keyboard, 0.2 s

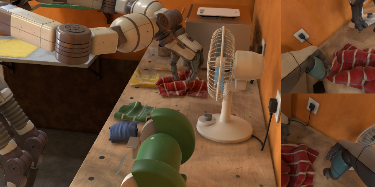R 188 653 1596, 1 100 0, 95 -1 -31, 34, tips 21 30 153, 30 85 154, 6 85 155. L 248 697 1817, 1 100 -1, -91 1 42, 0, tips 22 -54 151, 30 -71 154, 6 -69 153. Base. Camera 1614, 0 42 91, 100 -1 0

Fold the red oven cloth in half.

R> d16 f9 w10 e1 L> thumb 1 -1 -1 middle 0 1 -1
